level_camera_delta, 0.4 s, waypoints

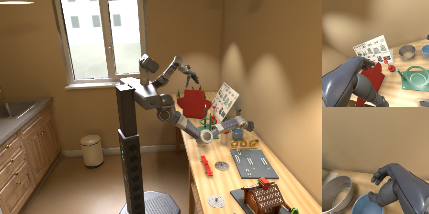R 624 830 1620, -2 66 75, 100 -2 5, 24, tips 15 27 124, 23 66 125, 6 66 125, -10 40 66, -21 39 60. L 238 533 1838, 9 100 -2, -85 6 -52, 96, tips 15 12 123, 21 -106 124, 4 -106 125, -13 -107 122, -28 -104 102. Base. Camera 942, -1 37 93, 100 4 0

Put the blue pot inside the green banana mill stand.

R498555513500501500499t500501500i500501500m500501500r500500500l500500499 L500500500500500500500 B500500500
